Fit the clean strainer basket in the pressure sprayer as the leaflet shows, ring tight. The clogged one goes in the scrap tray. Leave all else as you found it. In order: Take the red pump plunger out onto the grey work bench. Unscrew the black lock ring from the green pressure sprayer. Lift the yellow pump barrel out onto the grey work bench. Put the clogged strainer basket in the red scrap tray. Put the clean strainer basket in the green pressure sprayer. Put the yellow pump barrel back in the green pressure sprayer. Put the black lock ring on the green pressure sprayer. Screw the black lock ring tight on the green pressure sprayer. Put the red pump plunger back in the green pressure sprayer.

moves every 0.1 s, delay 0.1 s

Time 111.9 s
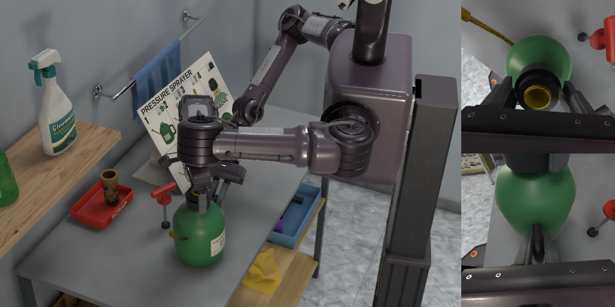C537 R491834636468567433410500543016e553735722 L482814617501600500456500590082e488716550

L501500499500446500500e500502501
Re499502499 L501500499500446500500e500501502
Re499501499 L501499499500446500500e500502501
Re498500499 L501499499500446500500e500501502
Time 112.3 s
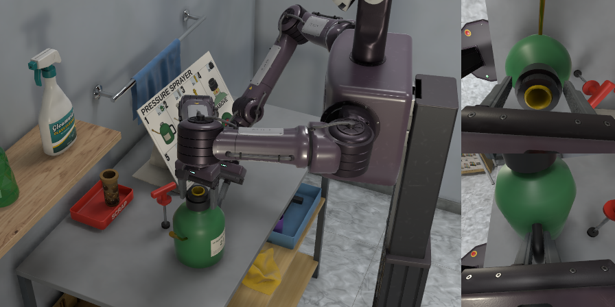C537 R491834636468567433410500543016e553735721 L482814617500600500404500528082e488716549

Re498500499 L501500498500446500500e500502502
Re498500499 L501499498500446500500e500500502
Re498500499 L501499498500446500500e500502501
L501500499500447500500e500502501
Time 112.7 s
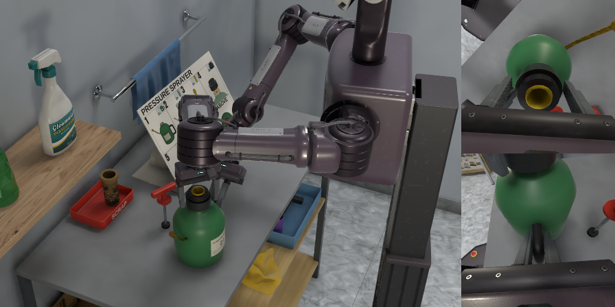C537 R491834636468567433410500543016e553735721 L482814617500600500415500447082e488716549

L501500499500446500500
L500499499500450500500e500509499
L500499498500469500500
hold
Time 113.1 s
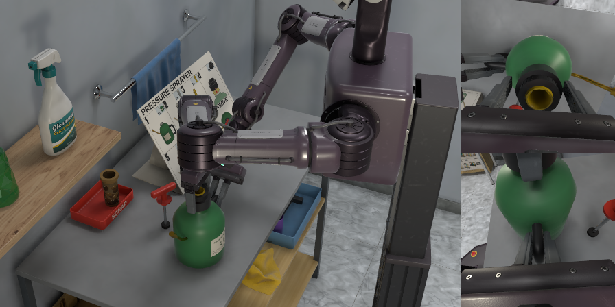C537 R491834636468567433410500543016e552735721 L482814617501600500474500403082e488719549

L501500499500499500500
hold
hold
L500499498
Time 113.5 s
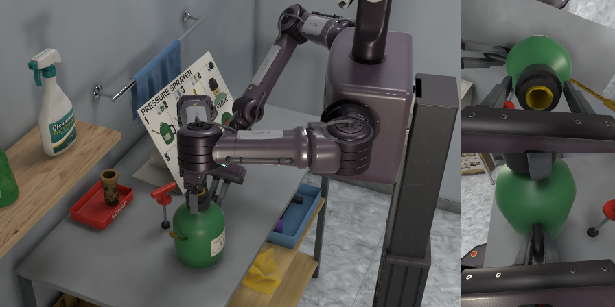C537 R491834636468567433410500543016e552735721 L482814617501600500478500402082e488719549

L500498498500500500460
L500498499500500500460
L500499499500500500460
hold
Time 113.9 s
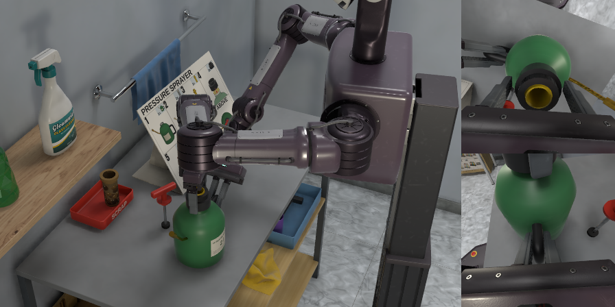C537 R491834636468567433410500543016e552735721 L482814617501600500478500402077e488719549

L501500499500500500460
L501500499501500500460
L501500499501502500490
L501500499500515500490
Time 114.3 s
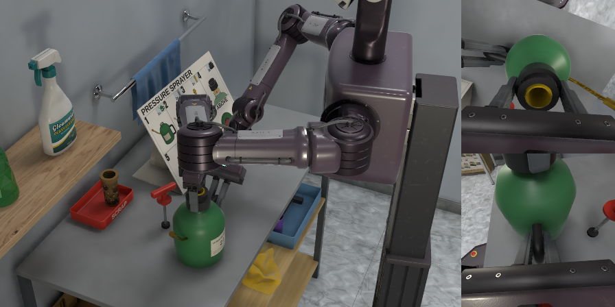C537 R491834636468567433410500543016e552735721 L482814617501600500477500403066e488719549

L501500499501529500490
L501500499501540500500e500488504
L501500499501548500500
L501500499501551500500
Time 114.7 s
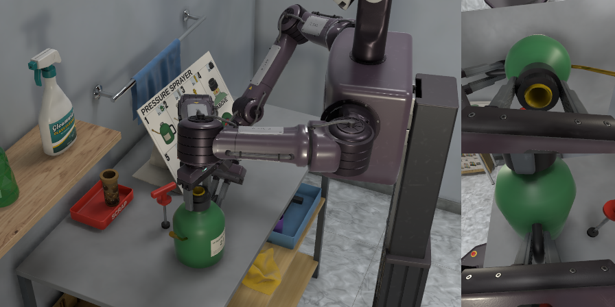C537 R491834636468567433410500543016e552735721 L482814617500600499428500431066e488714550

L501500498501551500500
L501500498501551499500e502485507
L501500498501551499500
L501500498501551499500
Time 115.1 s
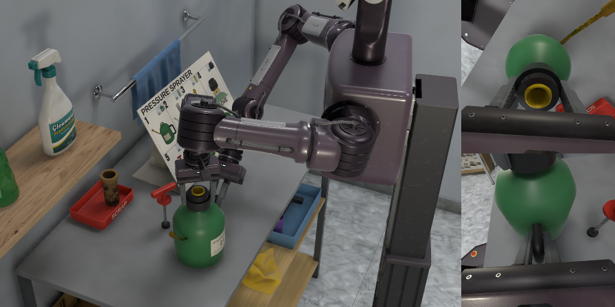C537 R491834636468567433410500543016e553735722 L482814617500600499400500502066e489708553

L501500498500551499500
L501500498500551499500e503486510
L500500498500551499500
L500500498500551499500
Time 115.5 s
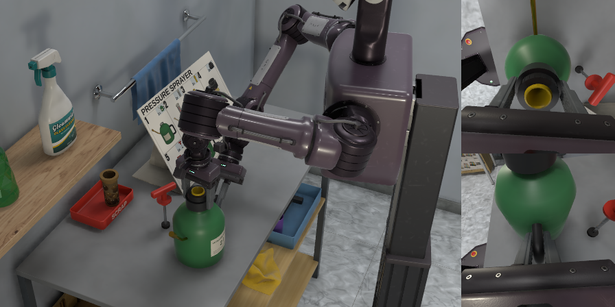C537 R491834636468567433410500543016e552735721 L482814617500600500430500571066e490702556

L500500498500551499500
L500500499500551499500e503493508
L500500499499551500500e501500505
L500500499499551500500
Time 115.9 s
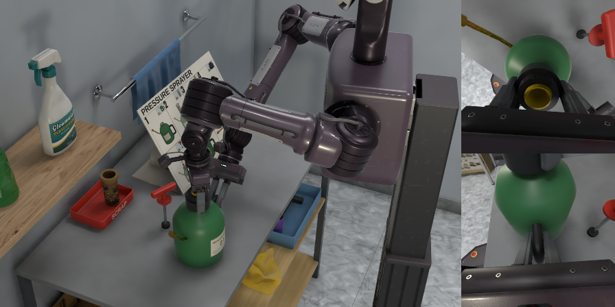C537 R491834636468567433410500544016e553735721 L482814617500600500501500600066e491699558

L500500499500551500500e500502503
L500500499499551500500e499505501
L499500499499551500500e500501503
L500500499500551500500e500501503
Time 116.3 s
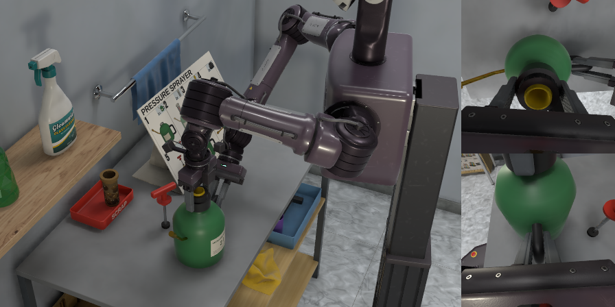C537 R491834636468567433410500544016e553735721 L482814617500600500571499571066e491698558

L500500500500550500500e501499504
L500499500500548500500e501500504
L500499500500546500500e499505501
L500499500500539500500
